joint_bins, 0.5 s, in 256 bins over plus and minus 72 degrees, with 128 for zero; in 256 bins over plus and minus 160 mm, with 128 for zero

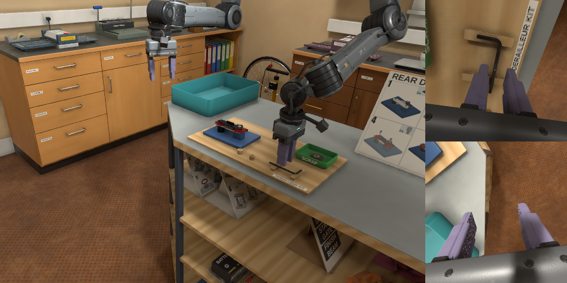R joints 10 -3 2 90 -16 -101 128, 490 -225 1071, 0 0 -100, 91 -42 0, 60. L joints 20 23 -30 62 -59 -55 -15, 448 259 918, 0 0 -100, 100 -4 0, 24. Torso joints 727. Base. Camera 1254 641 1409, -69 -56 -46, -65 76 4

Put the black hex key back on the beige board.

128 128 128 128 128 128 128 164 136 125 142 137 89 116 155 165 128 128 128 128
